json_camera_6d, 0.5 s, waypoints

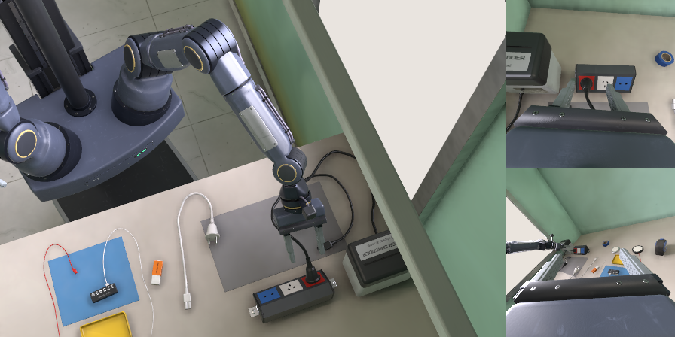R -564 82 1357, 85 52 -8, -52 85 7, 110. L 125 196 1502, 20 90 38, -96 25 -10, 60. Base. Camera 1588, -1 -41 -91
{"right": {"position": [-0.564, 0.082, 1.357], "rotation": [-0.105, 0.021, -0.994, -0.516, 0.853, 0.073], "gripper": 0.110}, "left": {"position": [0.125, 0.196, 1.502], "rotation": [0.188, 0.348, -0.918, -0.963, 0.251, -0.101], "gripper": 0.060}, "base": [0.000, 0.000, 0.000]}

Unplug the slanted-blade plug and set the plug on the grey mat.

{"right": {"position": [-0.565, 0.082, 1.357], "rotation": [-0.106, 0.020, -0.994, -0.515, 0.854, 0.072], "gripper": 0.110}, "left": {"position": [0.133, 0.216, 1.509], "rotation": [0.258, 0.382, -0.887, -0.936, 0.326, -0.132], "gripper": 0.060}, "base": [0.000, 0.000, 0.000]}
